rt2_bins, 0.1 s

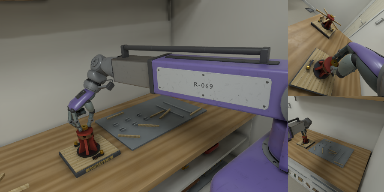R 651 236 131, 0 0 -100, 6 100 0, 20, tips 14 29 122, 24 64 123, 7 64 123, -8 30 75, -17 31 66. Base. Camera -27 439 498, 76 -54 -37, -60 -79 -7

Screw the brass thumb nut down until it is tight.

0 128 128 127 128 128 96 241 128 128 128 128 128 128 128 128 128 128 128 128 127 128 127 128 128 128
